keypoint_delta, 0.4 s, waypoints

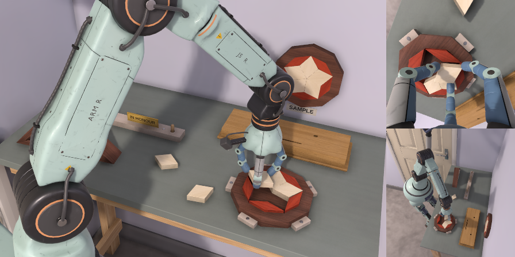R 162 686 750, 0 100 0, 20 -1 98, 48, tips 0 -32 147, 28 16 147, -28 16 147. Base. Camera 1621, 1 59 80, 100 -1 0

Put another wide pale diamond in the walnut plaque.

R501508499501500514495500486t500505499i492496498m507496498 B499500500
